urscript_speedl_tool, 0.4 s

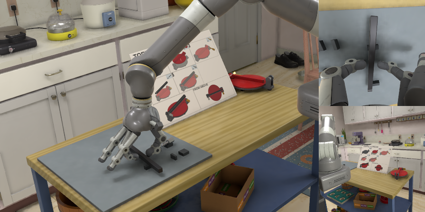R -112 703 1220, -9 99 -6, -84 -11 -53, 28, tips 0 -27 158, 30 124 157, 0 24 160, -30 125 157. Camera 734, -3 40 92, 100 8 0

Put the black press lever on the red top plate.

speedl(in_tool([0.000, -0.001, 0.002, 0.00, 0.00, 0.00]), a=5)
rq_move(218)
set_thumb([0.000, 0.010, -0.001])
set_index([0.000, 0.000, 0.000])
set_middle([0.000, -0.013, 0.000])
set_ring([0.000, 0.000, 0.000])
